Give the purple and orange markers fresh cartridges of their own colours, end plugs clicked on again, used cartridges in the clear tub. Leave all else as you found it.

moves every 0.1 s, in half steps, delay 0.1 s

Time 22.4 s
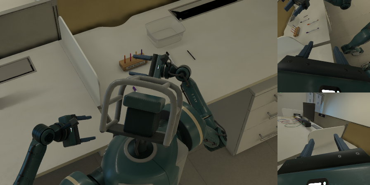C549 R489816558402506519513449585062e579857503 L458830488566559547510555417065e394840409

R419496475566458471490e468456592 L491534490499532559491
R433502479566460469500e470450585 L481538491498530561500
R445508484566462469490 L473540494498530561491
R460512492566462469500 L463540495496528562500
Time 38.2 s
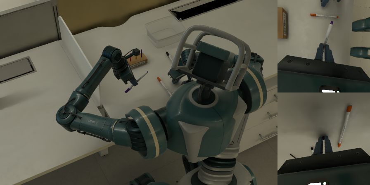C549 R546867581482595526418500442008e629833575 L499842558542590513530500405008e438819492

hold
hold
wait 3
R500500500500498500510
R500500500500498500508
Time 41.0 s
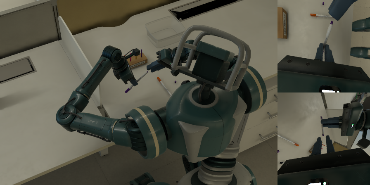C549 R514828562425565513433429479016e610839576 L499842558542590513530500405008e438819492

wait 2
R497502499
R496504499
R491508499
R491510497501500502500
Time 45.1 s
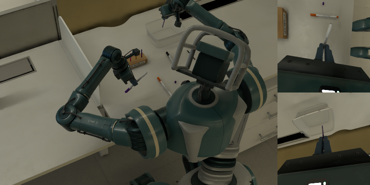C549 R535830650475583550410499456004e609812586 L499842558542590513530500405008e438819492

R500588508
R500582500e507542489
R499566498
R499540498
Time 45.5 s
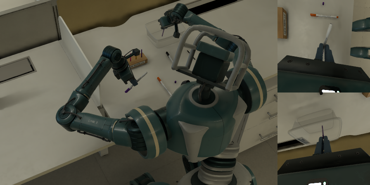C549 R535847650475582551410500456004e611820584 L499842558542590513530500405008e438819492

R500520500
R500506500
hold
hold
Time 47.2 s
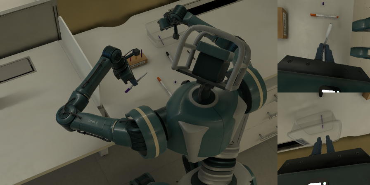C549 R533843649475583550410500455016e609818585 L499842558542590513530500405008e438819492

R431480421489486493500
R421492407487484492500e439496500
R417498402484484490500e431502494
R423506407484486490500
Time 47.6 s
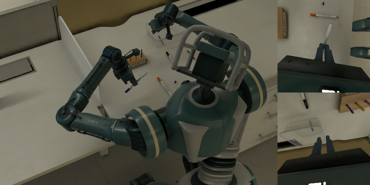C549 R519839632476588541415501447016e597816585 L499842558542590513530500405008e438819492

R436512422487488493500
R457522450492492496500
R477528474495494497500
R493524490
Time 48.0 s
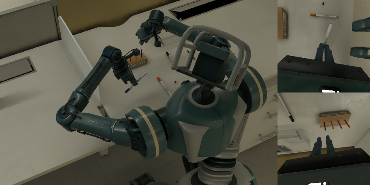C549 R508842618477592532419501441016e589817584 L499842558542590513530500405008e438819492

R497512497
hold
hold
hold
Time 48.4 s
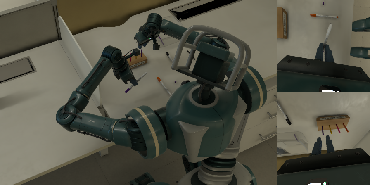C549 R507844617477592531420500440016e589818583 L499842558542590513530500405008e438819492

R500502500
R501506502
R499514503
R499520504503500501500
R499522503
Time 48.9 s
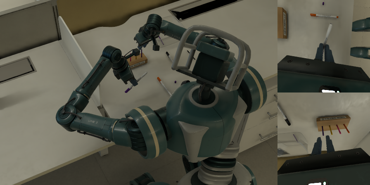C549 R507847617477592532420500440016e589819583 L499842558542590513530500405008e438819492

R501518502
R500510500
R500506500
hold
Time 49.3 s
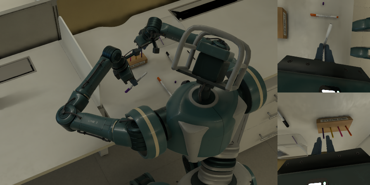C549 R507850617477592532420501440016e590820583 L499842558542590513530500405008e438819492

R500502500500502500484
hold
R498500501500500500500
hold
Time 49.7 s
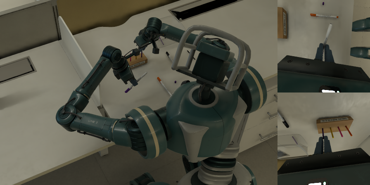C549 R507850618477592532419501441004e590820583 L499842558542590513530500405008e438819492

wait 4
R500498500
R500494500
R499484498
R499472498
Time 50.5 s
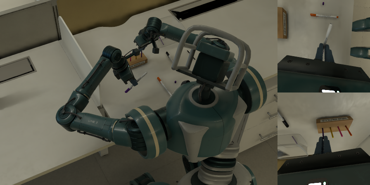C549 R507849618477592532420501441004e590820583 L499842558542590513530500405008e438819492

R499456498
R503442497
R508434485497502505500e501484504
R515432468493506513500e514494504
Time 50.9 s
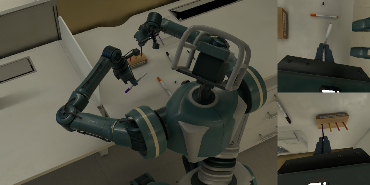C549 R507839617476592532419500441004e589815584 L499842558542590513530500405008e438819492

R526440442489510524500
R538448419484514534500
R547456404479516540500
R548458397477518541500e564546491
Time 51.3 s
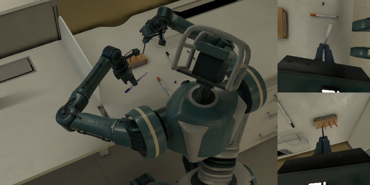C549 R513826603461588527417478448004e600820584 L499842558542590513530500405008e438819492

R547458395477518541500e556550485
R547458395478518543500e550548480
R548460397478518543500e548544479
R541466403479516540500e537542478
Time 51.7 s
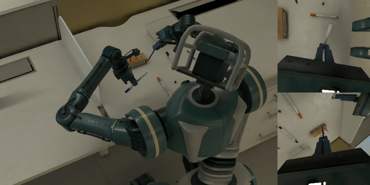C549 R523817581438576520423446465004e611829581 L499842558542590513530500405008e438819492

R526480423482512531500
R508494445488508521500
R492508467493504511500
R485516484
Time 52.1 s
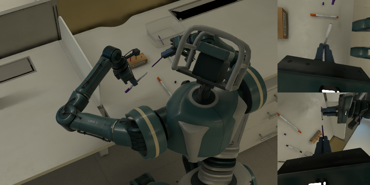C549 R528814566425564518434429478004e614835578 L499842558542590513530500405008e438819492

R486514494
R491508499
hold
hold
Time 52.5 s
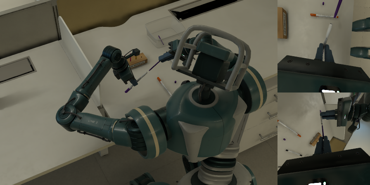C549 R525816565425564518434428478004e613836577 L499842558542590513530500405008e438819492

hold
R498502501
R496504499
R493506498502502499500
R493506498
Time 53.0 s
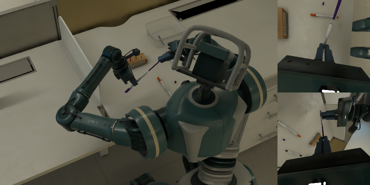C549 R525817565425564519434428478004e612837577 L499842558542590513530500405008e438819492

R494506500
R494506500
R493508498
R493508498
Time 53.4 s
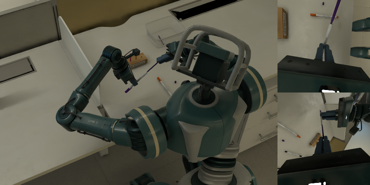C549 R523818565425564519434429478004e612837577 L499842558542590513530500405008e438819492

R493508498
R493508498
R493506498
R496504499
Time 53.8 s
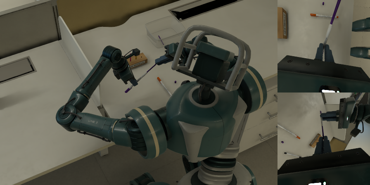C549 R522820564425564519433429478004e611838576 L499842558542590513530500405008e438819492

hold
hold
R497502499
R495506497
R488514495
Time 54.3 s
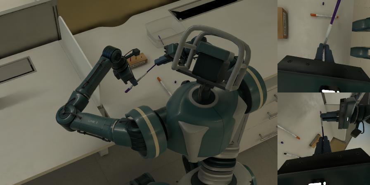C549 R521820564425564519433429478004e611839576 L499842558542590513530500405008e438819492

R479520494
R475526493
R475526493498500501500
R475526493
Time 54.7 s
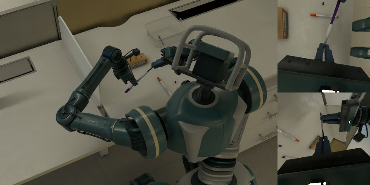C549 R517825563425564519434429478004e608841574 L499842558542590513530500405008e438819492

R475526493
R481520493 L503498501
R488514495e489512491 L505496503501500497500
R491510497 L507496502
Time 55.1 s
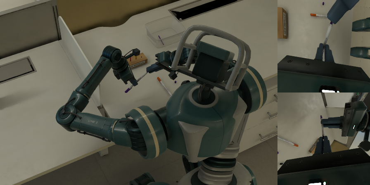C549 R512829562425563519434428479004e606844573 L499842558542590513530500405008e438819492

R491510497 L509494501
R491510497 L511492503
L511490503503502495500
hold
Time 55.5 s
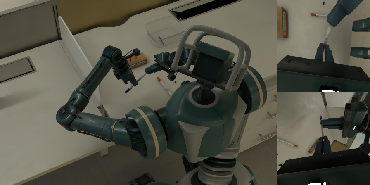C549 R512830561425563520434428479004e606844572 L499843558541590513530500405008e438819492

hold
R497506497 L507492502
R499504498497498499513 L503494501501500497500
R500502500 L500496500
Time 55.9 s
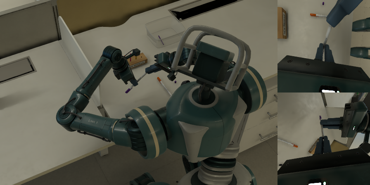C549 R512830561425564519434428479009e606844572 L500842558542590513530500405008e438819492

R503500501 L497498499500500500500
L497502499
hold
hold
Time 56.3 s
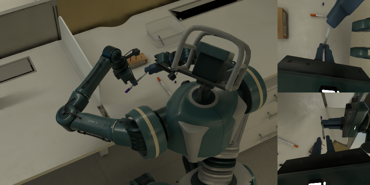C549 R512830561425564518434428479017e606844572 L499842558542590513530500405008e438819492

R501498502502500499500
R505496503
R516492505503498497500
R529492512504496492500
R544508522508492479500 L500500500501500502500
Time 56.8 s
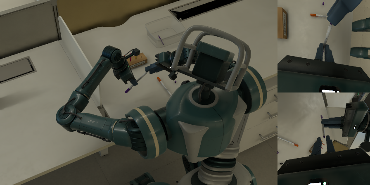C549 R514829562426565519433430477017e608842574 L499842558542590513530500405008e438819492

R560532532512486465500
R571558539515480453500e552472511
R577572545519476446503e549474508
R578578547519474442500e545468509
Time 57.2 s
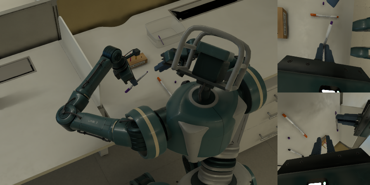C549 R527837569444581518420453463018e618836577 L499842558541590513530500405008e438819492

R576576548520474443500e544454514
R567574542516478451500e538462509
R557572535513484460500
R534560521509490474500 L500500500
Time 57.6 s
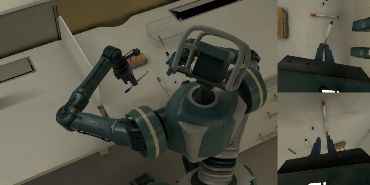C549 R542853579474594523417491444020e626830578 L499842558541590513530500405008e438819492

R516548510504494486500
R505530503
R503516501
hold
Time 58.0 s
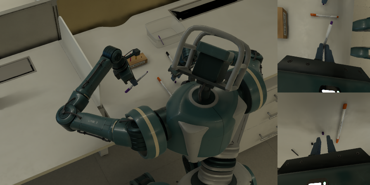C549 R546862581482595525419500441020e628831577 L499842558541590513530500405008e438819492

hold
hold
R499502498
R499504498
R497512499502502499500
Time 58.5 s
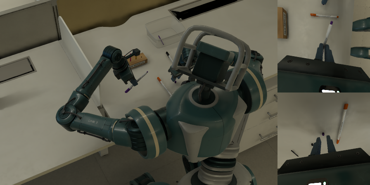C549 R546863581481595525419500441020e628831577 L499842558541590513530500405008e438819492

R498518501
R500520500
R502518499
R500512500
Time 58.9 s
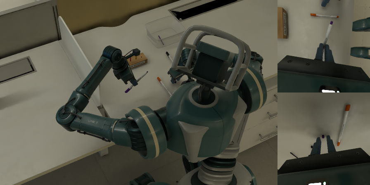C549 R546867581482595526419500442020e628832576 L499842558541590513530500405008e438819492

hold
hold
R500500500500500500480
hold
hold
